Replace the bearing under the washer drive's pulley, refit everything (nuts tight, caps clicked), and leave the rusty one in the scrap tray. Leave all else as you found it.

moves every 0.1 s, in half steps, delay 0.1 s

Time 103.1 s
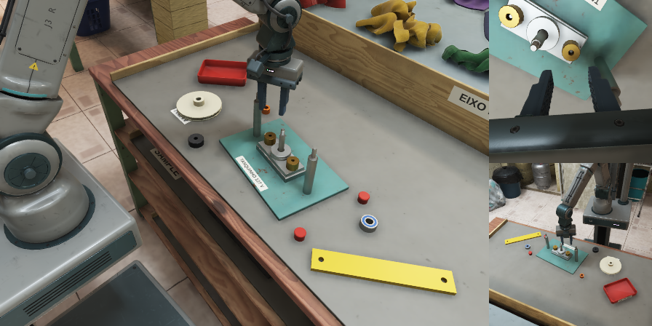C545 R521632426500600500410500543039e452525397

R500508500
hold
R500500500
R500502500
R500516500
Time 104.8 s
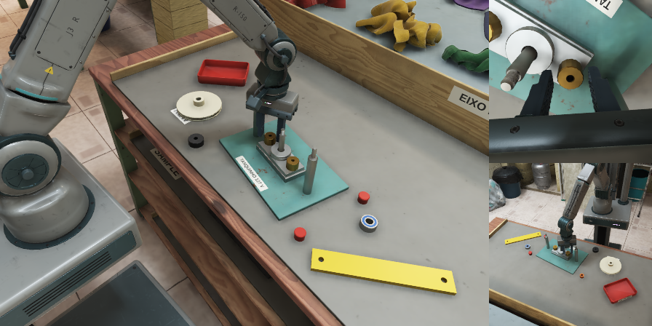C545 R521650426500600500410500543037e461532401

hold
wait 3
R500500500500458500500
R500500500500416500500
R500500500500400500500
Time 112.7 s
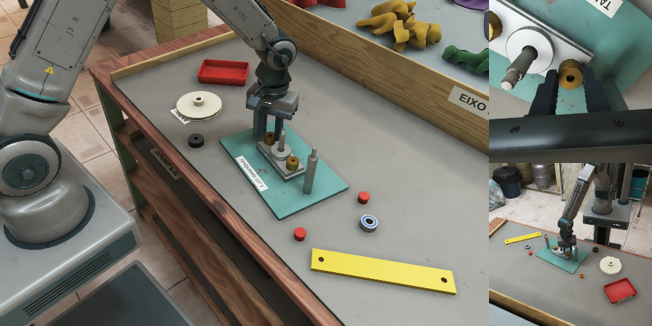C545 R521650426500600500409500541027e461532402

R500500500500402500500
R500500500500400500500
R500500500500400500500e519498465
R498500501500400500500
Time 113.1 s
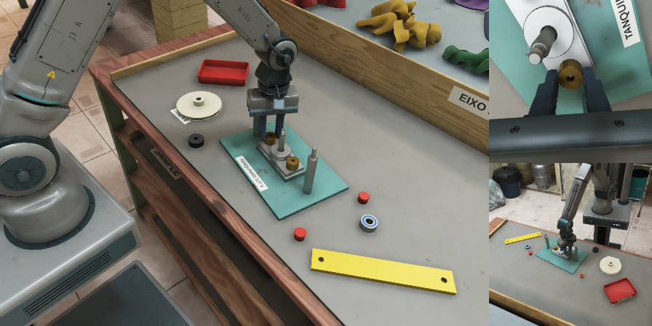C545 R521650426500600500403500477027e464532397

R498500501499400498500
R498500501499398498500
R498500501500398500500
R498500501500406500510
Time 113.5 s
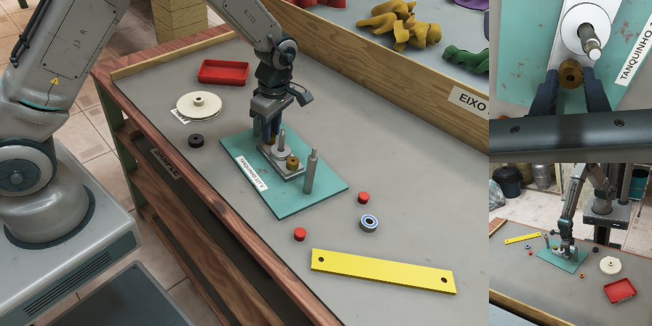C545 R521650426500600500445500417027e467532390

R498500499500442500500
R499500498500486500500
R500500500500538500500
R501500502500580500500e489498518
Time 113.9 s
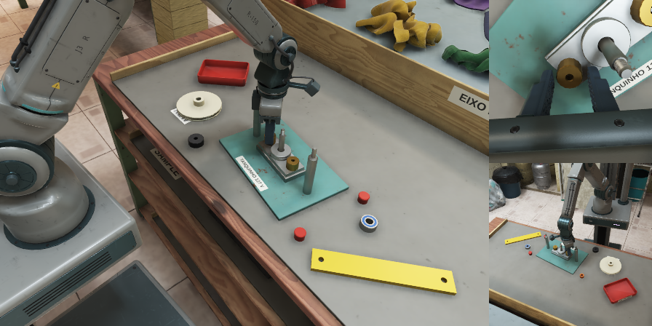C545 R521650426500600500482500402037e469532388

R500500500500598500500
R500500500500602500500
R500500500500602500500
R500500500500600500500
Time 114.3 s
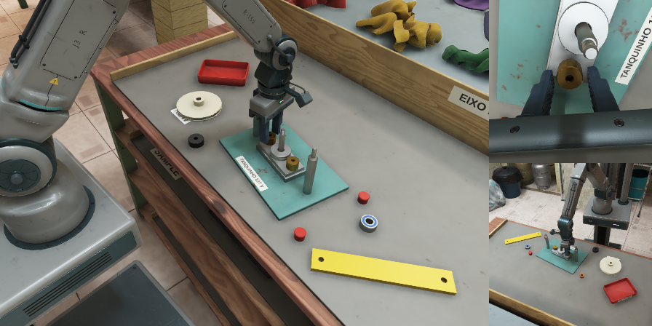C545 R521650426500600500428500431037e466532392

R502498499502600499500
R500500500500600500500
R500500500500600500500e486502525
R500500500500594500500
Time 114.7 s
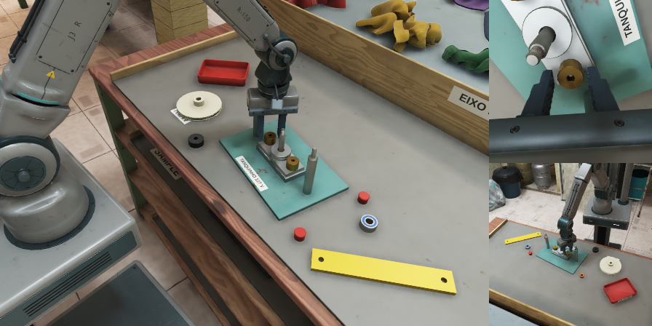C545 R521650426500600500400500508037e462532400

R499500498500560500500
hold
R500500500
R501500498500500500463
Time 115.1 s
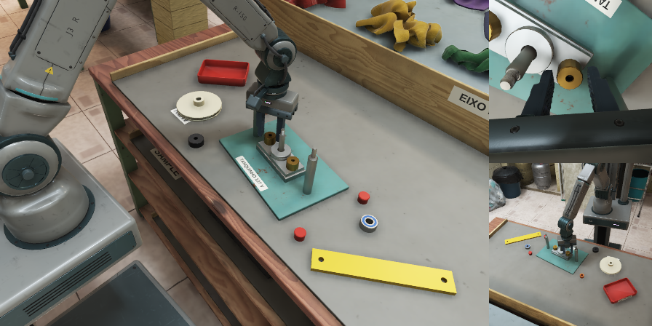C545 R521650426500600500410500543037e461532402

hold
R500500500
hold
R500500500500492500500
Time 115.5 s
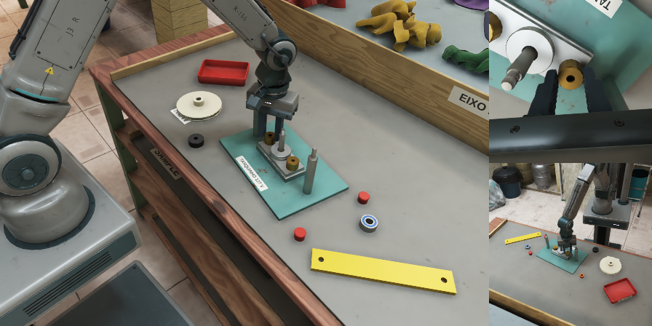C545 R521650426500600500410500543028e461532401

R500500500500458500500
R500500500500420500500
R500500500500402500500
R500500500500400500500
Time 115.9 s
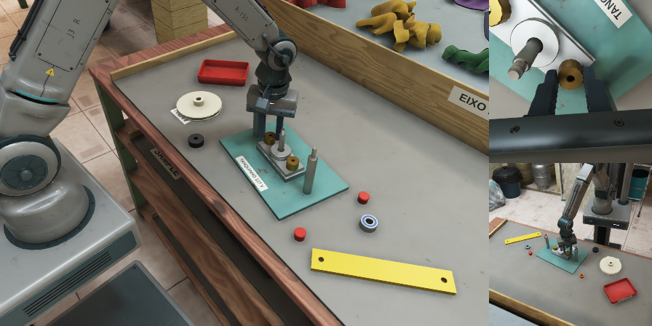C545 R521650426500600500401500514028e462532399

R498500501500400500500
R498500501499400498500e518498468
R498500501499400498500
R498500501500398500500
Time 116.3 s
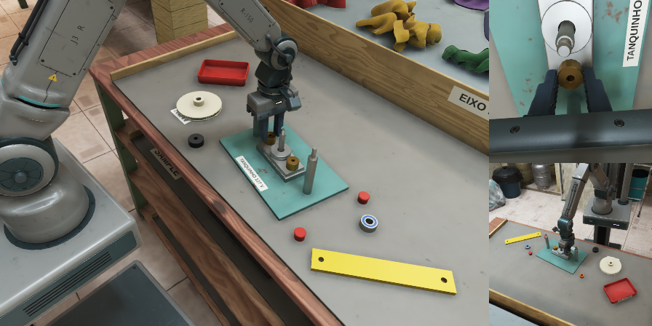C545 R521650426500600500418500443028e466532393

R498500501500398500500
R498500501500406500500
R498500499500442500500
R498500499500478500500
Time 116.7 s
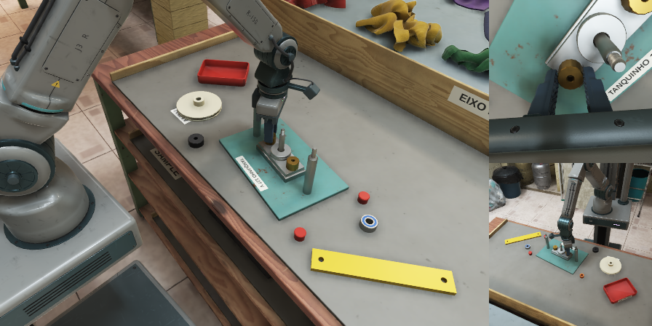C545 R521650426500600500477500403028e469532387

hold
hold
R498500499500502500510
R498500499500502500509
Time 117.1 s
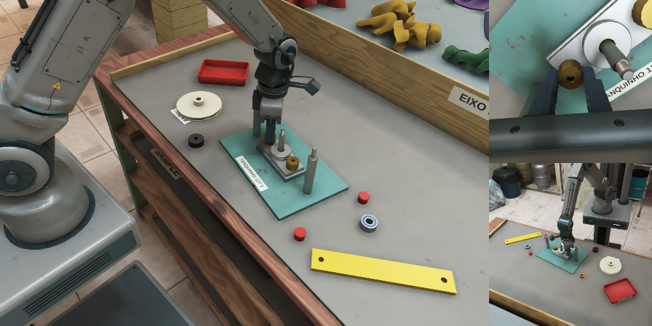C545 R521650426500600500487500401029e470532386

hold
hold
R500500500500508500500
R500500500500542500500
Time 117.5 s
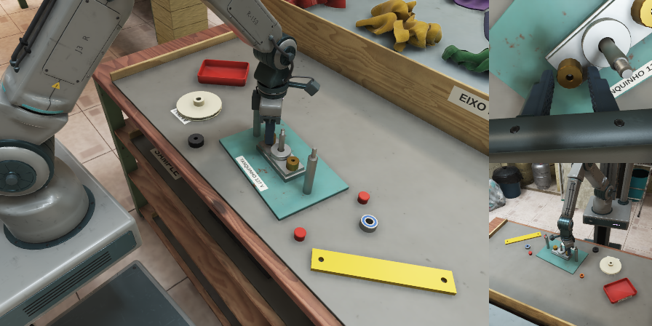C545 R521650426500600500487500401037e469532386

R500500500500580500500
R501500502501598502500
R500500500502600499500e486498523
R500500500500600500500
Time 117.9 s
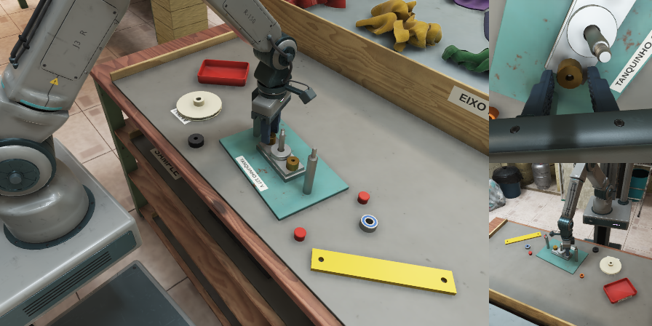C545 R521650426500600500434500425037e466532392

R500500500500600500500
R501500502500600500500
R500500500500600500500
R499500498500600500500
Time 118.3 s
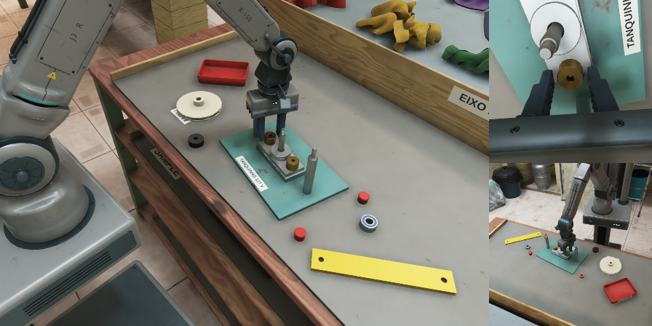C545 R521650426500600500402500480037e464532397

R500500500500594500500e487502520
R500500500500560500500
hold
hold
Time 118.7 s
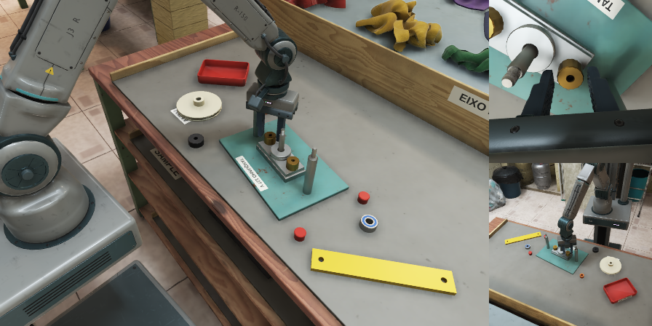C545 R521650426500600500409500541037e461532401

R500500500500500500463
hold
hold
hold
